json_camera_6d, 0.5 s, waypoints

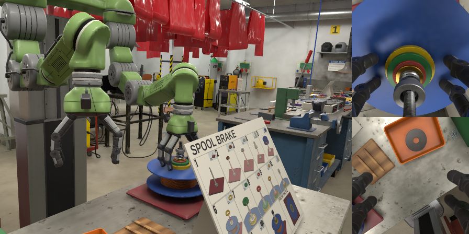R -187 85 611, -2 100 9, -96 0 -28, 96, tips 18 -56 146, 18 56 147, -18 56 147, -18 -56 146. L 13 136 881, -5 98 18, 80 -7 59, 83, tips 19 50 147, 18 -50 147, -18 -49 146, -18 49 147. Base. Camera 1254, 5 -98 -18
{"right": {"position": [-0.187, 0.085, 0.611], "rotation": [0.281, 0.096, -0.955, -0.959, 0.003, -0.282], "gripper": 0.096, "thumb": [0.018, -0.056, 0.146], "index": [0.018, 0.056, 0.147], "middle": [-0.018, 0.056, 0.147], "ring": [-0.018, -0.056, 0.146]}, "left": {"position": [0.013, 0.136, 0.881], "rotation": [-0.594, -0.175, 0.785, 0.803, -0.071, 0.592], "gripper": 0.083, "thumb": [0.019, 0.050, 0.147], "index": [0.018, -0.050, 0.147], "middle": [-0.018, -0.049, 0.146], "ring": [-0.018, 0.049, 0.147]}, "base": [0.000, 0.000, 0.000]}

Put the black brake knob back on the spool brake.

{"right": {"position": [-0.187, 0.085, 0.611], "rotation": [0.281, 0.096, -0.955, -0.959, 0.003, -0.282], "gripper": 0.096, "thumb": [0.018, -0.056, 0.146], "index": [0.018, 0.056, 0.147], "middle": [-0.018, 0.056, 0.146], "ring": [-0.018, -0.056, 0.146]}, "left": {"position": [0.017, 0.061, 0.868], "rotation": [-0.594, -0.175, 0.785, 0.803, -0.071, 0.592], "gripper": 0.084, "thumb": [0.019, 0.050, 0.147], "index": [0.018, -0.050, 0.146], "middle": [-0.018, -0.050, 0.146], "ring": [-0.018, 0.050, 0.147]}, "base": [0.000, 0.000, 0.000]}
